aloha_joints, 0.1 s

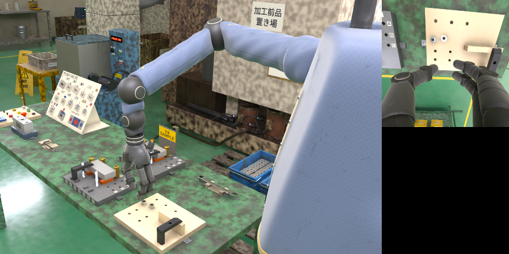R joints 95 36 -113 112 -70 -2 2, 673 -167 123, -3 0 -100, -95 31 3, 33, tips 0 -28 177, 15 27 178, -15 27 178. Torso joints 842. Base. Camera 49 773 825, 38 -84 -38, -90 -42 4
[1.654, 0.637, -1.967, 1.947, -1.230, -0.037, 0.034, 0.22, 0.000, -0.028, 0.177, 0.015, 0.027, 0.178, -0.015, 0.027, 0.178, 0.842, 0.000, 0.000, 0.000]

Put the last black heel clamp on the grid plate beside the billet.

[1.628, 0.633, -1.962, 2.052, -1.234, -0.085, 0.137, 0.22, 0.000, -0.028, 0.176, 0.015, 0.027, 0.178, -0.015, 0.028, 0.178, 0.843, 0.000, 0.000, 0.000]
